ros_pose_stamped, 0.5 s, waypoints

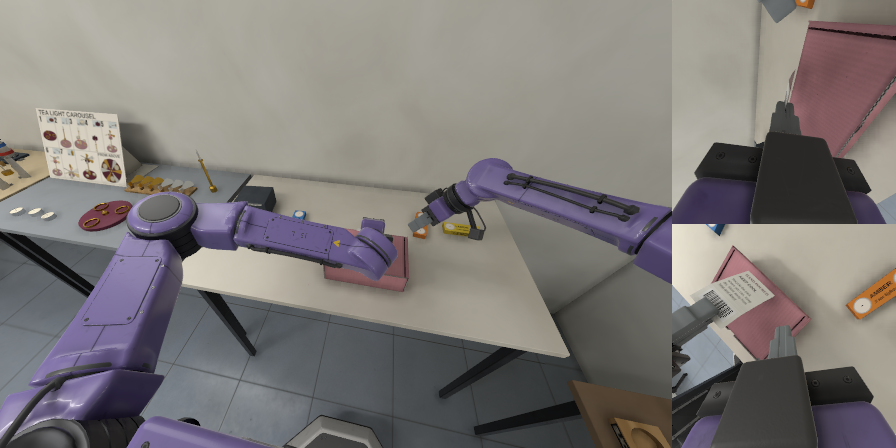R 615 -110 158, 15 49 -86, 78 -59 -20, 0. L 562 5 163, 82 0 -57, -57 0 -82, 0. Base. Head 11 44. Camera 131 15 600, 71 14 -69, 19 -98 0
right_pose: {position: {x: 0.6152, y: -0.1101, z: 0.1579}, orientation: {x: -0.874, y: -0.406, z: -0.179, w: 0.200}}
right_gripper: {position: 0.0000}
left_pose: {position: {x: 0.5620, y: 0.0052, z: 0.1629}, orientation: {x: -0.626, y: 0.627, z: -0.328, w: 0.326}}
left_gripper: {position: 0.0004}
base: {forward: 0.0000, left: 0.0000, turn_left: 0.000}
head: {pan: 0.194, tilt: 0.768}

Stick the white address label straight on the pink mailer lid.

right_pose: {position: {x: 0.6176, y: -0.0180, z: 0.1229}, orientation: {x: -0.873, y: -0.406, z: -0.179, w: 0.200}}
left_pose: {position: {x: 0.5416, y: 0.0052, z: 0.1149}, orientation: {x: -0.627, y: 0.627, z: -0.326, w: 0.327}}
left_gripper: {position: 0.0000}
base: {forward: 0.0005, left: 0.0000, turn_left: 0.000}
